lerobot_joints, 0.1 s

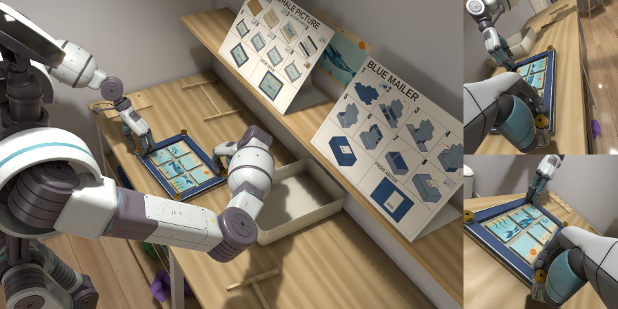R joints 67 17 -72 73 89 -66 -62, 659 109 56, 0 0 -100, -27 96 0, 30, tips 22 33 153, 33 83 154, 9 82 154. L joints 42 85 -69 116 96 -27 -44, 428 381 55, -1 1 -100, -52 86 1, 30, tips 22 -32 153, 34 -83 154, 9 -83 154. Torso joints 548. Base. Camera -25 -972 1342, 40 61 -68, 86 -51 5
{"right_j1.pos": 67.0, "right_j2.pos": 17.4, "right_j3.pos": -71.6, "right_j4.pos": 73.1, "right_j5.pos": 88.9, "right_j6.pos": -66.0, "right_j7.pos": -62.2, "right_grip.pos": 25, "right_thumb_x.pos": 21.8, "right_thumb_y.pos": 32.7, "right_thumb_z.pos": 152.7, "right_index_x.pos": 33.5, "right_index_y.pos": 83.4, "right_index_z.pos": 154.3, "right_middle_x.pos": 9.4, "right_middle_y.pos": 82.3, "right_middle_z.pos": 154.3, "left_j1.pos": 42.3, "left_j2.pos": 84.6, "left_j3.pos": -69.0, "left_j4.pos": 115.8, "left_j5.pos": 95.5, "left_j6.pos": -27.3, "left_j7.pos": -44.1, "left_grip.pos": 25, "left_thumb_x.pos": 21.6, "left_thumb_y.pos": -32.5, "left_thumb_z.pos": 152.6, "left_index_x.pos": 34.1, "left_index_y.pos": -82.7, "left_index_z.pos": 154.3, "left_middle_x.pos": 9.1, "left_middle_y.pos": -82.8, "left_middle_z.pos": 154.1, "t1.pos": 548.0, "forward.pos": 0.0, "left.pos": 0.0, "turn_left.pos": 0.0}

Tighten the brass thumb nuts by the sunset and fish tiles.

{"right_j1.pos": 67.2, "right_j2.pos": 17.3, "right_j3.pos": -71.7, "right_j4.pos": 72.9, "right_j5.pos": 88.9, "right_j6.pos": -66.7, "right_j7.pos": -62.4, "right_grip.pos": 13, "right_thumb_x.pos": 21.8, "right_thumb_y.pos": 41.7, "right_thumb_z.pos": 152.7, "right_index_x.pos": 33.5, "right_index_y.pos": 74.4, "right_index_z.pos": 154.3, "right_middle_x.pos": 9.4, "right_middle_y.pos": 77.3, "right_middle_z.pos": 154.3, "left_j1.pos": 42.0, "left_j2.pos": 84.8, "left_j3.pos": -69.1, "left_j4.pos": 116.1, "left_j5.pos": 95.0, "left_j6.pos": -26.4, "left_j7.pos": -43.5, "left_grip.pos": 14, "left_thumb_x.pos": 21.5, "left_thumb_y.pos": -41.5, "left_thumb_z.pos": 152.6, "left_index_x.pos": 34.1, "left_index_y.pos": -78.7, "left_index_z.pos": 154.3, "left_middle_x.pos": 9.1, "left_middle_y.pos": -78.8, "left_middle_z.pos": 154.1, "t1.pos": 547.9, "forward.pos": 0.0, "left.pos": -0.1, "turn_left.pos": 0.0}
